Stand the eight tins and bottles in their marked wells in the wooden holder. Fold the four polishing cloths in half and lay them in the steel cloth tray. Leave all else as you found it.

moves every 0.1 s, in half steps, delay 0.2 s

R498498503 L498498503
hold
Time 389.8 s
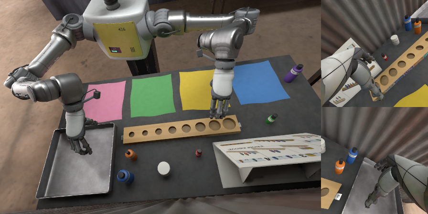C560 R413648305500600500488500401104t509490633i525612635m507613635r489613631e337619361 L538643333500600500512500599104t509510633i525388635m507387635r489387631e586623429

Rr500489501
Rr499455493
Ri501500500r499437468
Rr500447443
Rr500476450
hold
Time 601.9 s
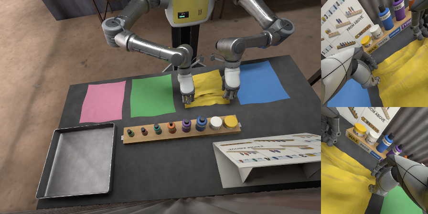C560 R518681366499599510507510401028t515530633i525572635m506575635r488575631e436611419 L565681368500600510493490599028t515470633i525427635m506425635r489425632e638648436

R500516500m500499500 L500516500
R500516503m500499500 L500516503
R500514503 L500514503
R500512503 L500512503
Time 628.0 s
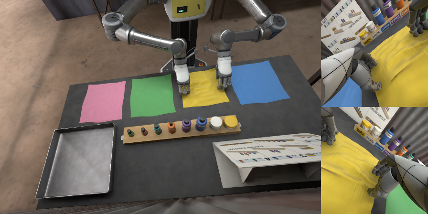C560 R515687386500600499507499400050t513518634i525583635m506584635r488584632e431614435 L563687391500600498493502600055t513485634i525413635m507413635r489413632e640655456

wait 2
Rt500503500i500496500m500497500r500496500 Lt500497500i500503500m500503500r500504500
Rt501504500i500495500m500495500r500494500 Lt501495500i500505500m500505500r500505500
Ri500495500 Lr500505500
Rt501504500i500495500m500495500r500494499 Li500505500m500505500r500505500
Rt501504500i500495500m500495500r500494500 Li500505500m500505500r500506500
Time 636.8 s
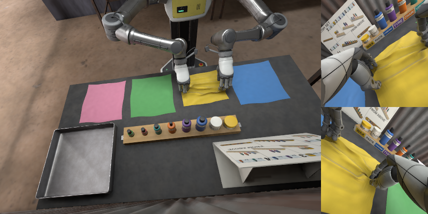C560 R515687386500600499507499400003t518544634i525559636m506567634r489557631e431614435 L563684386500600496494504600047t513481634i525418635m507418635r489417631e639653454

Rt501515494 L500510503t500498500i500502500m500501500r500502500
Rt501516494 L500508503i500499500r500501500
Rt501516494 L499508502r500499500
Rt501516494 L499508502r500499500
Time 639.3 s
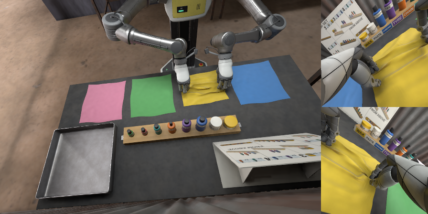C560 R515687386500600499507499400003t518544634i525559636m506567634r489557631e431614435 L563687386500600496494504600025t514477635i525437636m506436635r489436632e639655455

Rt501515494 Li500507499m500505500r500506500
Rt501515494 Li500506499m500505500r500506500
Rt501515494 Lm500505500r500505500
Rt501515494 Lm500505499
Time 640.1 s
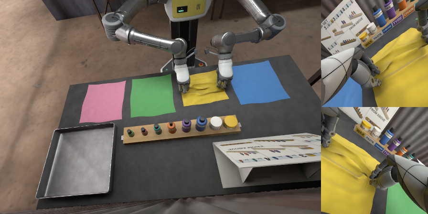C560 R515687386500600499507499400003t518544634i525559636m506567634r489557631e431614435 L563687386500600496494504600013t514477635i525449635m506447635r489448632e639655455

Rt501515494 Lt501484495i498506497m500506498
Rt501516494 Lt501487496
Rt501516494 Lt501487496
Rt501516494 Lt501487496
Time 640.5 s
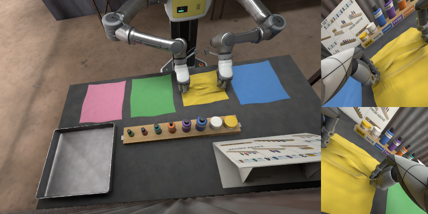C560 R515687386500600499507499400003t518544634i525559636m506567634r489557631e431614435 L563688386500600496494504600000t517462633i523453633m507447635r489448632e639655455

Rt501515494 Lt501487496
Rt501515494 Lt501487496
Rt501516494 Lt501487496
Rt501516494 Lt501487496m499506498
Rt501516494 Lt501487496
Rt501515494 L499500502t501487496
R499500502t501515494 L499498502t501487496
R499498502t501515494 L500494503t501487496
R499496502t501516494 L500488503t501490498i500499500m500502498r500497500
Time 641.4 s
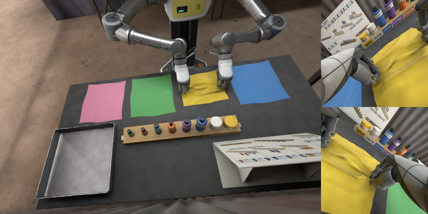C560 R515687386500600499507499400003t518544634i525559636m506567634r489557631e431614435 L563687386500600496494504600000t517462633i524453633m506448636r489448632e639655455

R499492502t501516494 L499484502t500496500i501492502m500495499r500493500
R499490502t501516494 L499484502t500501501i501488502m500490500r500492500
R500488503t501515494 L499486502t500500501i501491501m500493500r500494500
R500488503t501515494 L499488502502500501500t499504501i500491501m500493500r500493500
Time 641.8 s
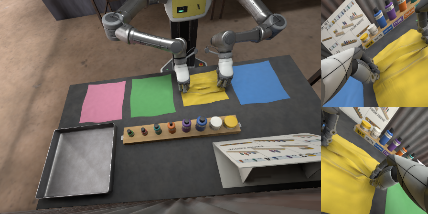C560 R515686386500600499507499400003t518544634i525559636m506567634r489557631e431614435 L563685386500600496494504600000t517459633i525447635m507445635r489444632e639654455

R500488503t501515494 L499488502t500502500i500496500m500498499r500496500
R500486503t501515494 L499488502t499505500i499494500m500496500r500494500
R502482501t501515494 L499488502t500501500i500498500m500499500r500499500
R503480502t501515494 L499490502501498498500t499504500i500496500m500496500r500496500
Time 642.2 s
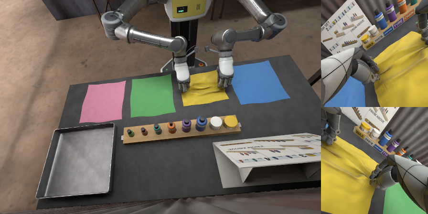C560 R515684386500600499507499400003t518544634i525559636m506567634r489557631e431613435 L563683386500600497494503600008t516462634i525438635m507437635r489436632e639653454

R503480502t501515494 L498490503t500502500i500498500m500498500r500498500
R503482502t501515494 L498488503t499505500i500495500m500495500r500495500
R503482502t501515494 L499488502t500502500i500498500m500498500r500499500
R503482502t501515494 L499490502502500501500t499504500i500496500m500496500r500496500
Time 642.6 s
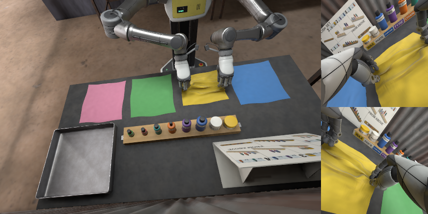C560 R516681386500600499507499400003t518544634i525559636m506567634r489557631e431611435 L562681386501600497493503600015t516465634i525434635m507434635r489433632e638652453

R502482501t501515494 L499490502t500502500i500499500m500498500r500498500
R502482501t501515494 L499488502t499505500i500495500m500495500r500495500
R502480504t501515494 L499488502t500502500i500498500m500498500r500498500
R502480504t501515494 L499490502t499504500i500495500m500496500r500496500
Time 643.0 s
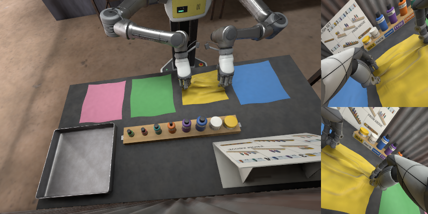C560 R516677386500600499507499400003t518544634i525559636m506567634r489557631e432609435 L562679386500600498493502600024t515469634i525430635m507429635r489429632e638651452

R503482502t501515494 L499490502t499506500i500494500m500494500r500494500
R502488501t501515494 L499492502t499509500i500491500m500491500r500491500
R502492501t501515494 L499494502t499508500i500492500m500492500r500492500
Rt501515494
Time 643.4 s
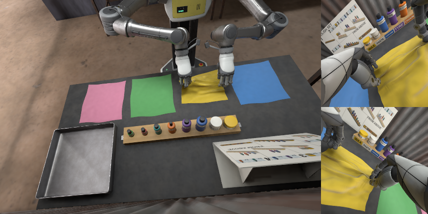C560 R517673386500600499507499400003t518544634i525559636m506567634r489557631e432607435 L562677386500600498493502600036t514475634i525423635m507423635r489423632e637650452

Rt501515494
Rt501515494 Lt500501500
Rt501515494
Rt501515494
R500494503t501515494
R500490503t501515494
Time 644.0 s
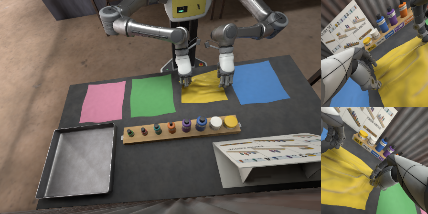C560 R517673386500600499507499400003t518544634i525559636m506567634r489557631e432606435 L562677386500600498493502600049t513482634i525417635m507417635r489416632e637649452

R503484502t501515494
R504480501t501515494
R504476501t501515494
R504474501t501515494
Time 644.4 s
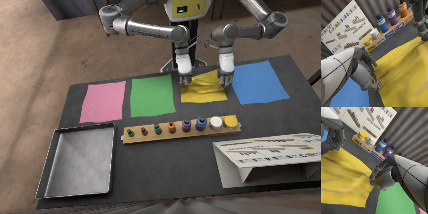C560 R518671386500600499507499400003t518544634i525559636m506567634r489557631e432605435 L562677386500600498493502600049t513482634i525417635m507417635r489416632e637649452

R504474501t501515494
R504474501t501515494
R503474502t501515494
R503474502t501515494
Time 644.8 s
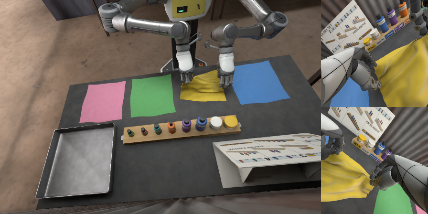C560 R518666385500600499507499400003t518544634i525559636m506567634r489557631e433603435 L562677386500600498493502600049t513482634i525417635m507417635r489416632e637649452

R504476501t501515494
R504476501t501515494
R504476501t501515494
R504478501t501515494
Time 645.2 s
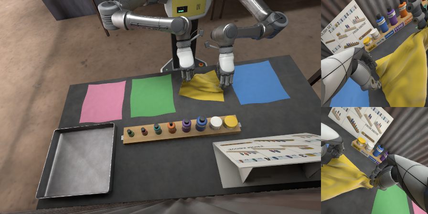C560 R519660385500600499507499400003t518544634i525559636m506567634r489557631e433600435 L562677386500600498493502600049t513482634i525417635m507417635r489416632e637649452

R503484502t501515494
R500490503t501515494
R500496503t501515494
Rt501515494
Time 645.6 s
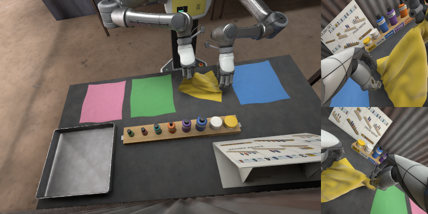C560 R520657385500600499507499400003t518544634i525559636m506567634r489557631e434598436 L562677386500600498493502600049t513482634i525417635m507417635r489416632e637649452

Rt501515494
Rt501515494
Rt501515494
Rt501515494
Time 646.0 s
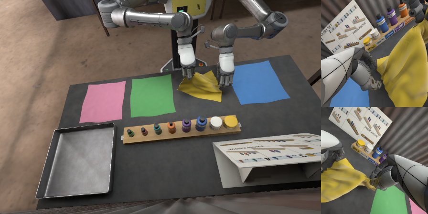C560 R520657385500600499507499400003t518544634i525559636m506567634r489557631e434598436 L562677386500600498493502600049t513482634i525417635m507417635r489416632e637649452

Rt501515494
Rt501515494 L499498502t500499500r500502500
Rt501515494 L496500502t500494499i500502500m500501500
Rt501515494 L492502501t500498500i500501500e493498495
Rt501515494 L487504501t500497500i500504500m500504500r500503500e490496493
Rt501515494 L484504499t500497500i500502500m500501500r500504500
Rt501515494 L483506500t500499500i500501500r500501500
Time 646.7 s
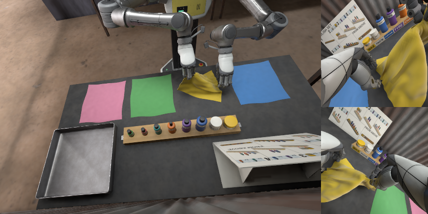C560 R520657385500600499507499400003t518544634i525559636m506567634r489557631e434598436 L561677386500600498493502600045t514478634i525418635m507418635r489418632e637649451

Rt501515494 L483510500t500499500i500502500m500503500r500502500
Rt501515494 L487512501t500496499i500503500m500502500r500501500
Rt501515494 L494514501t500499500i500501500m500501500
Rt501515494 L499514502
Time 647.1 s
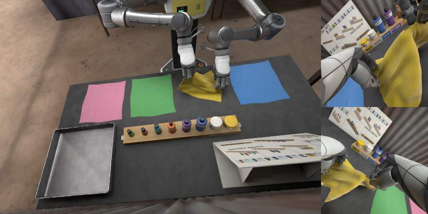C560 R520657385500600499507499400003t518544634i525559636m506567634r489557631e434598436 L557679385500600498493502600040t514477634i525421635m507420635r489421632e634650450

Rt501515494 L499514502t500496500i500503500m500502500r500504500
Rt501515494 L499516502t500501500i500501500m500501500r500500499
Rt501515494 L499516502m500501500r500499500
Rt501515494 L499514502
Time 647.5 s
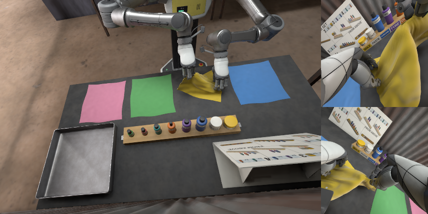C560 R520657385500600499507499400003t518544634i525559636m506567634r489557631e434598435 L557682385500600498493502600037t514475634i525422635m507421635r489423632e633652450

Rt501515494 L500512503
Rt501515494 L500508503
Rt501515494 L500504503
Rt501515494
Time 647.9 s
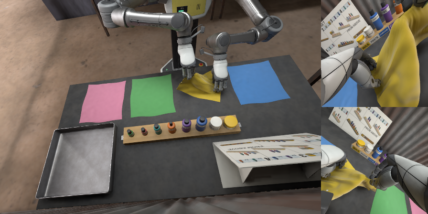C560 R520657385500600499507499400003t518544634i525559636m506567634r489557631e434598436 L556686385500600498493502600038t514476634i525422635m507422635r489422632e633654451

Rt501515494
Rt501515494
Rt501515494
Rt501515494 Lt500499500i500502500m500502500r500503500
Rt501515494 Lt501496500i500505500m500504500r500506500
Rt501515494 Lm500504500
Rt501515494 Lt501496500i500505500m500504500r500506500
